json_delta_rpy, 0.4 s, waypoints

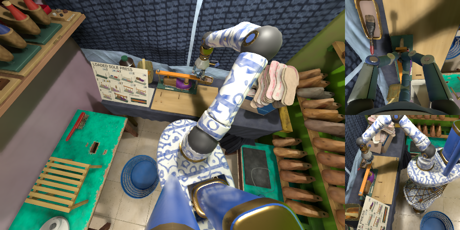R 521 -199 934, 0 0 -100, -50 87 0, 9, tips 0 -17 146, 11 -1 142, 2 10 138. Base. Head -15 66. Camera -3 136 1570, 39 -11 -91, -26 -97 0

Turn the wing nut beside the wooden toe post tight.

{"arm": {"position": {"x": 2.0, "y": -0.1, "z": -1.1}, "rotation": {"roll": 0.0, "pitch": -0.1, "yaw": 10.3}, "grip": 0.17, "thumb": {"thumb_x": 0.0, "thumb_y": -9.5, "thumb_z": 0.9}, "index": {"index_x": 11.2, "index_y": 8.9, "index_z": 2.7}, "middle": {"middle_x": -15.8, "middle_y": 5.2, "middle_z": 5.3}}, "base": {"forward": -0.1, "left": 0.0, "turn_left": 0.0}, "head": {"pan": 0.0, "tilt": -0.1}}
